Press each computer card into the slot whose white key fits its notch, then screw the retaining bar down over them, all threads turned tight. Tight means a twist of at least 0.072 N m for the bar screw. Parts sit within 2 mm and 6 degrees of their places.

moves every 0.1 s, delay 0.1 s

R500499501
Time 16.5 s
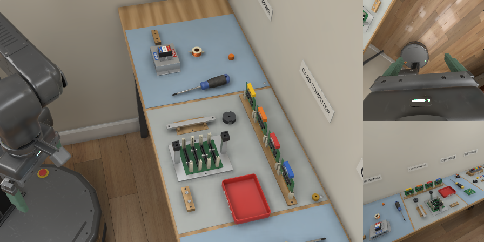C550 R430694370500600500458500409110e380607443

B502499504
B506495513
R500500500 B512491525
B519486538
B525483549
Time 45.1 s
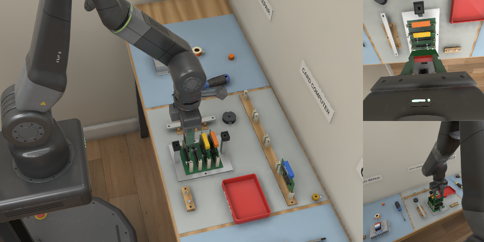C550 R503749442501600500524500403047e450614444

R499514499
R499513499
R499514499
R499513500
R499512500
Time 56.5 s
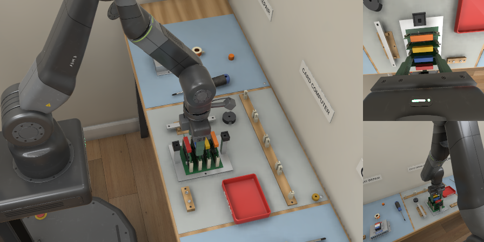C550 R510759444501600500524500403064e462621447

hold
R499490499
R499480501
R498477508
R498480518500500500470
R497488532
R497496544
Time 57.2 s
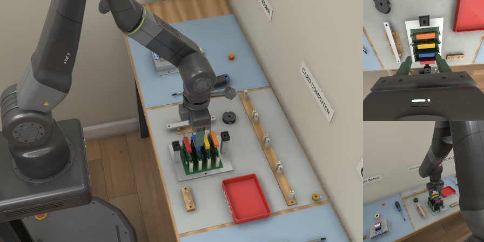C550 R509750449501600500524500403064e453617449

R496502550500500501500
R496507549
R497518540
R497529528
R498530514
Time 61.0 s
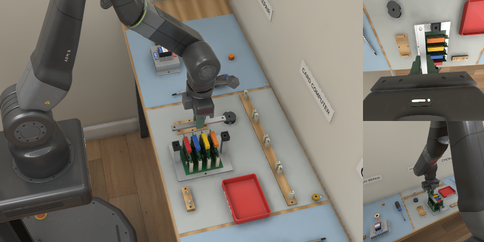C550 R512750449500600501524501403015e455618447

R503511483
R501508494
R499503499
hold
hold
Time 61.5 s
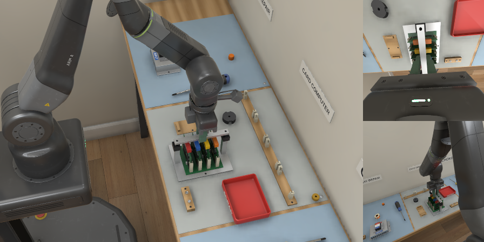C550 R513753445500600500524500403015e458619446

R499503500
R499507500
R499508500
R499506500
hold
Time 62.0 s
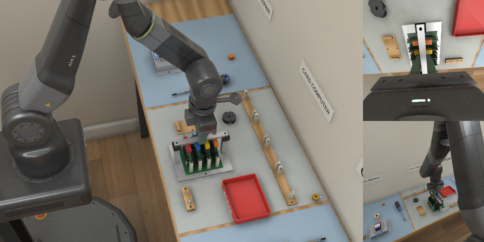C550 R513756445500600500524500403015e461621447

R499501500
hold
hold
R499500500500500499511
R499499500
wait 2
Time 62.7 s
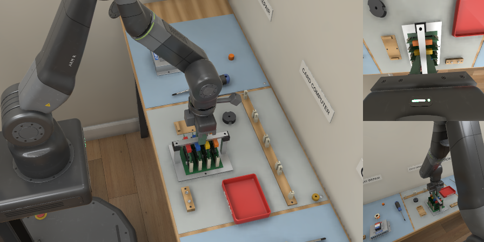C550 R513756445500600500524500403015e461621447

hold
hold
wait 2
R499491499
R499483498
R497483495500499500500
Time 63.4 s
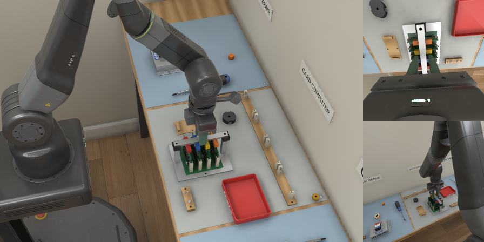C550 R513753444501600500524500403026e458619446

R496488491500497500494
R494493484500494501500
R492496478500490500500
R490499469500486500500
R487500462500484500500
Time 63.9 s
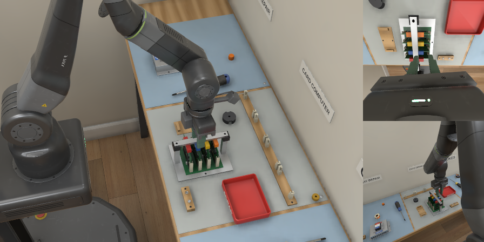C550 R510749434500600500539500408020e454616440

R487500460500483500500
R487501462499482500500
R490504470499484500500
R492509478499486500500
R494517484499486500500
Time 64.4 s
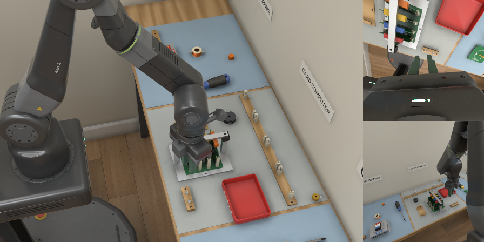C550 R504751417500600500564500424020e454616432

R495525487500486500500
R497533492500485500500
R498537497500485500500
R499530500500490500500
R499518500500495499500
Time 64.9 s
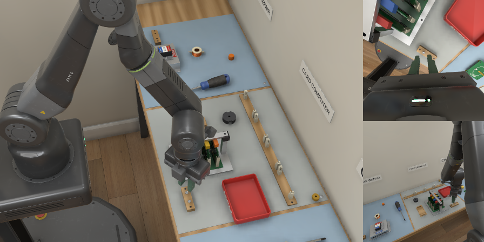C550 R503768413499600501581501442020e469625430

R499508500
hold
hold
hold
R500503500
R500508500
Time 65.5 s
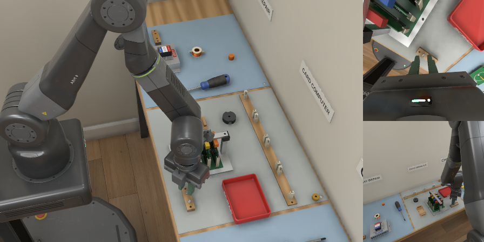C550 R503771413500600500582500443020e471627429

R500510500
R500508501499500500500
R499505501
hold
hold
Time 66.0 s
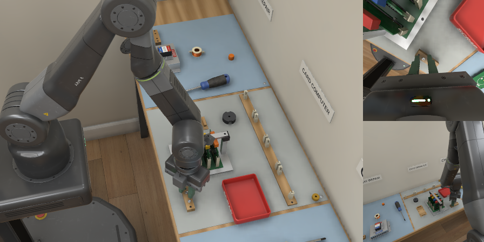C550 R503775413500600500582500443020e475629430

R499499500500500500480
hold
hold
hold
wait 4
R499492500
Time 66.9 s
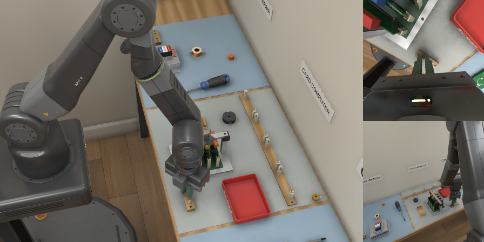C550 R503774413500600500582500443008e475629430

R499484500
R499481500500496500500
R499481500500491500500
R499478500500487500500
R499474500500484500500
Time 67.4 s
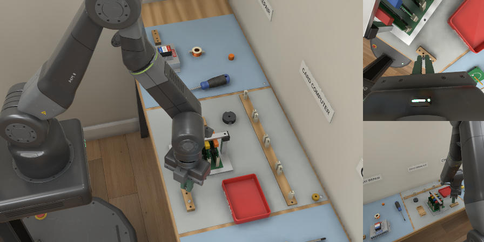C550 R503765413500600500588500453008e466623430

R499473500500482500500
R499473501500482500500
R499475503500482500500
R498478506500482500500
R497482509500482500500
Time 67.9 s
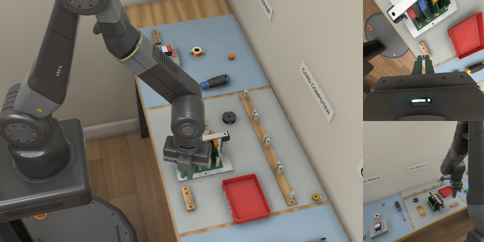C550 R503751414500600500599500486008e454616431

R496486511500482500500
R496490513500482500500
R496493514500482500500
R495496516500482500500
R494498519500482500500
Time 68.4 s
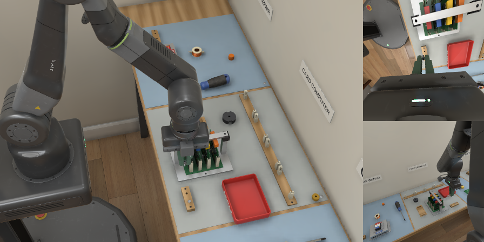C550 R501746421500600500598500520008e448613434

R494499521501483500500
R494499521501483500500
R494500521500482500500
R494500521500482500500
R494499520500482500500
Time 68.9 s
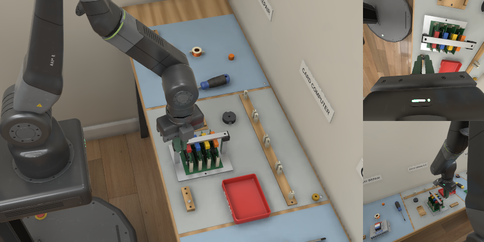C550 R498746432500600500586500551008e445612439

R494499519500483500500
R496500515500486500500
R497501510501489500500
R497503506501493500500
R498505505
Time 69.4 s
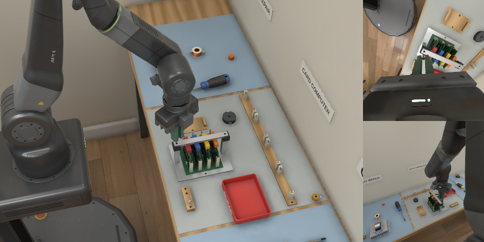C550 R496747440500600500571500570008e444612442

R499504503
R499502501500500500500
R499500500
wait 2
R500502500
R500504500
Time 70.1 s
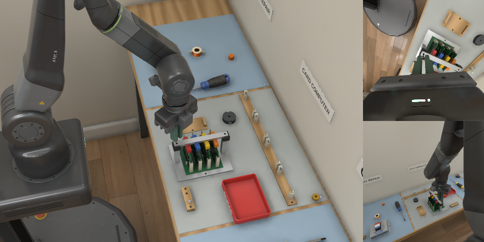C550 R496748440500600500571500570008e445612443

R499504500
R499503500
R499503500
R499503500
R499503500
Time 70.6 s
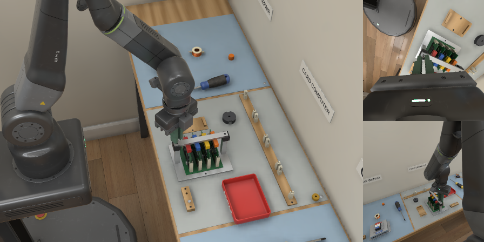C550 R496750441500600500571500570008e447613443

R500504500
R500505500
R499505499
R499504499
R499504500
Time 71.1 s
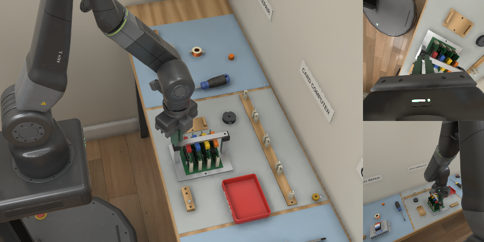C550 R496753440500600500571500570008e450614444

hold
hold
R499500500500516500500
R499500500500534500500
R499500500500546500500
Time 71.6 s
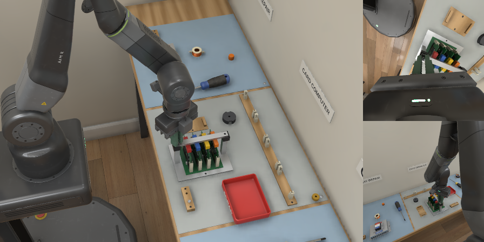C550 R496754441500600500582500558008e450615444

R499500500500552500500
R499500500500555500500
R499500500500556500500
R499500500500556500500
R499500500500556500500
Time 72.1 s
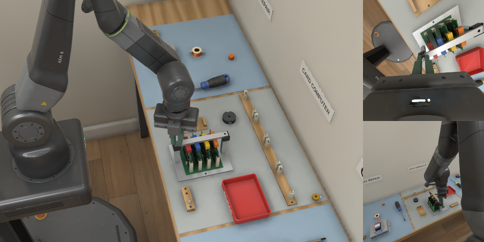C550 R496754441500600500593500464008e450615444

R499500500500556500500
R499500500500556500500
R499500500500556500500
R499500500500556500500
R499500500500556500500
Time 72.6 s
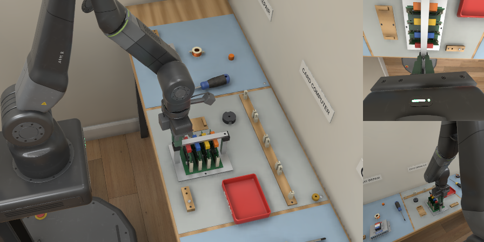C550 R496754441500600500515500401008e450615444

R499500500500556500500
R499500499500555500500
R499500499500555499500
R499500499500556499500
R499500499500556500500
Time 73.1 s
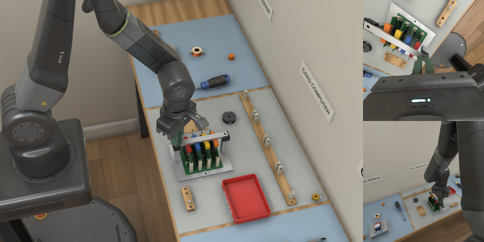C550 R496754441500600500423500437008e450615444

R499500499500556500500
R499500499500556500500
R499500499500556500500
R499500499500556500500
R499500499500556500500
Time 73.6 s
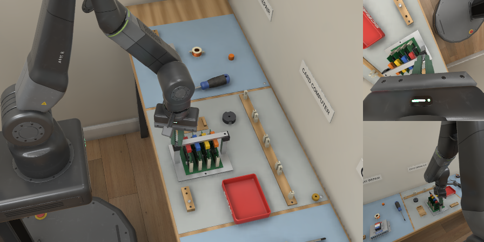C550 R496754441500600500406500535008e450615444

R499500499500553500510
R499500499500539500507
R499500499500522500500
R499500499500509500500
hold
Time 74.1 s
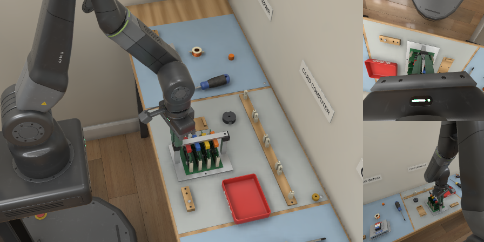C550 R496754440500600500451500587015e450615444

hold
hold
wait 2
R499499500500483500500
R499500500500465500500
R499500500500453500500
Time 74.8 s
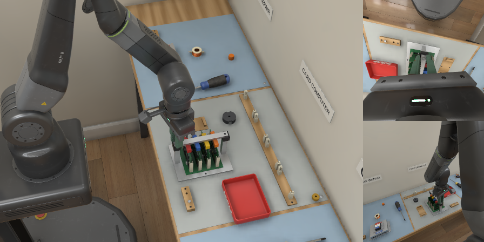C550 R496754440500600500438500578015e450615444

R499500500500447500500
R499499500500445500500
R500499500500444500500
R500499500500444500500
R499500500500444500500
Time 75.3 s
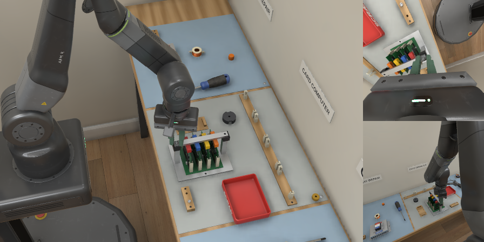C550 R496754440500600500400500490015e450615444

R499500500500444500500
R499500500500444500500
R499500500500444500500
R499499500500444500500
R499499500500444500500
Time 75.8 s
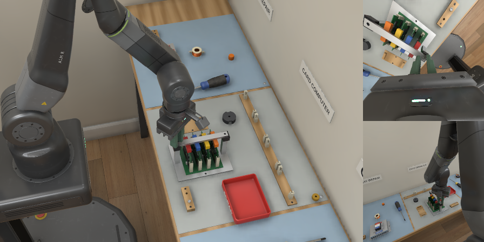C550 R496754441500600500459500409015e450615444

R500500499500444500500
R500500499500445500500
R499499500500445500500
R499499500500444500500
R499500500500444500500
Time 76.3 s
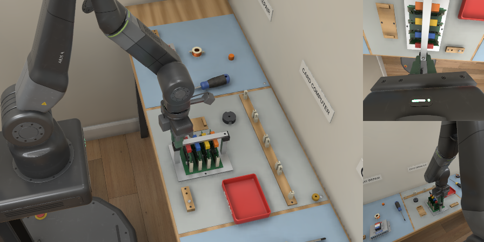C550 R496754441500600500557500418015e450615444

R499500500500444500500
R499500500499444500500
R500499500499444500500
R500499500500444500500
R499500500500444500500
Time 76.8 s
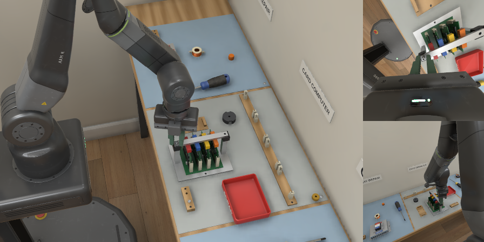C550 R496754441500600500600500509015e451615444

R499500500500444500500
R499500500500444500500
R499499499500444500500
R499499499500444500500
R499499500500447500485
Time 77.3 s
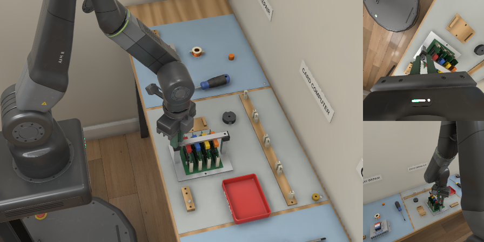C550 R496754440500600500542500591015e450615444

R500500500500462500500
R500500500500479500500
R499500500500491500500
hold
hold
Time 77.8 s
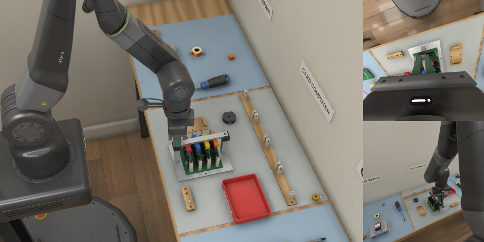C550 R496754441500600500494500600008e451615444

hold
hold
R499499500500516500500
R499499500500534500500
R499499500500546500500
R499499500500552500500
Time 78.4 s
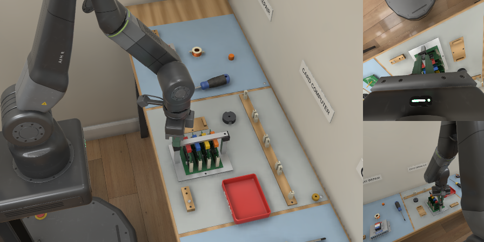C550 R496754441500600500527500596008e451615444

R499499500500555500500
R499499500500556500500
R499499500500556499500
R499499500500556499500
R499500500500556500500
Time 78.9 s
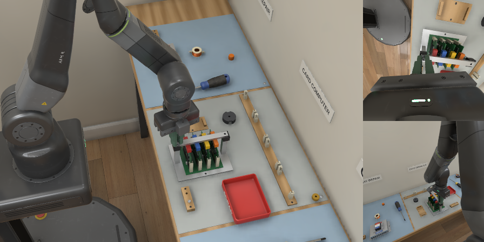C550 R496754441500600500596500527008e450615444

R499500500501556500500
R499500500501556500500
R499499500500556500500
R499500500500556500500
R499500500500556500500
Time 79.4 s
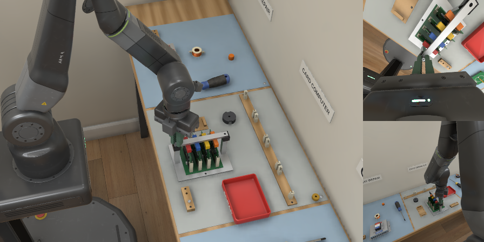C550 R496754441500600500571500430008e451615444

R499500500500556500500
R499499500500556500500
R499500500500556500500
R499500500500556500500
R499499500500556500500
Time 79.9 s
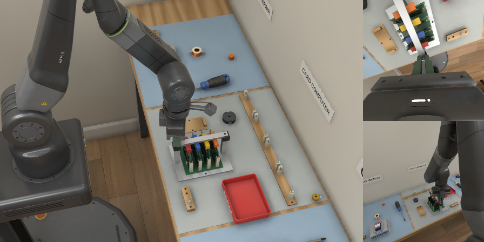C550 R496754441500600500475500403008e451615444

R499499500500556499500
R499499500500556499500
R499500500500556500500
R499499500501556500500
R499499500501556500500
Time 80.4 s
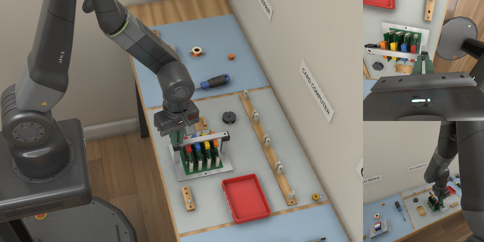C550 R496754441500600500404500473008e451615444

R499499500500556500500
R499500500500556500500
R499499500500556500500
R499499500500553500510
R499499500500538500506
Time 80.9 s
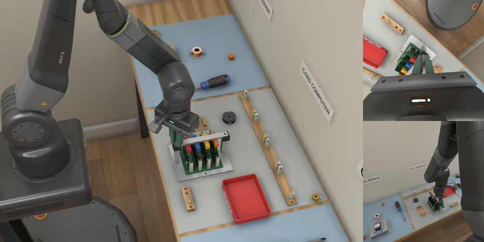C550 R496754441500600500428500570008e451615444

R499499500500521500500
R499499500500509500500
hold
hold
hold
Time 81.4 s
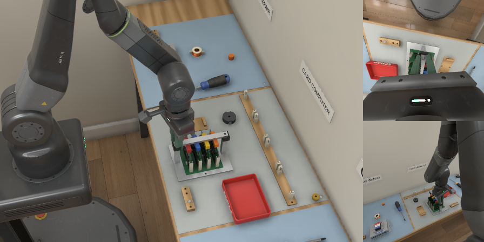C550 R496754441500600500451500587014e451615444

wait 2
R499500499500484499500
R499500499500466499500
R499500500500454500500
R500499500500448500500
R500499500500445500500
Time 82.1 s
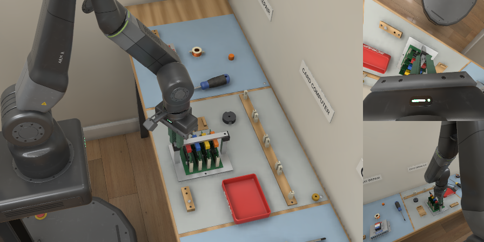C550 R496754441500600500414500551014e451615444

R499499500499444500500
R499500500499444500500
R499500500500444500500
R499500500500444500500
R499499500500444500500
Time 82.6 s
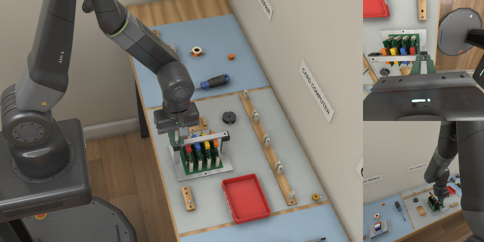C550 R496754441500600500413500451014e451615444

R499499500500444500500
R500499499500444500500
R499500499500444500500
R499500500500444500500
R499499500500444500500
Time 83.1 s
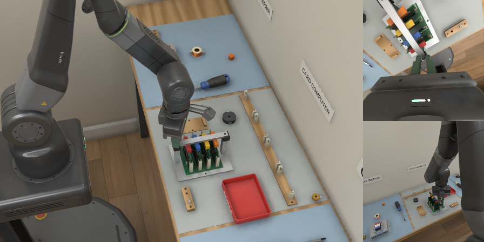C550 R496754440500600500499500400014e451615444

R500499500499444500500
R499500500499444500500
R499500500500444500500
R499499500500444500500
R500499500500444500500
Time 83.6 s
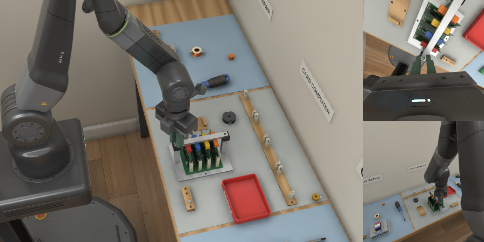C550 R496754441500600500586500449014e450615444

R499500500500444500500
R499500499500444500500
R499499499500444500500
R500499500500445500500
R499499500500445500500
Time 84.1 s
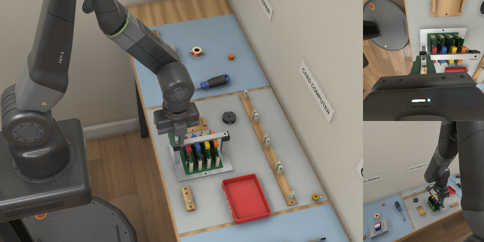C550 R496754440500600500587500549014e451615444

R499500500500444500500
R499500500500444500500
R500499500500447499486
R500499500500461499500
R499499500500478500500
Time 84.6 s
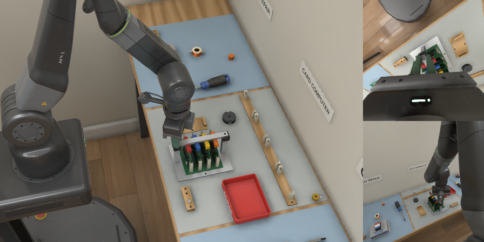C550 R496754441500600500507500600014e450615444

R499500500500491500500
hold
hold
hold
hold
R499500500500517500500
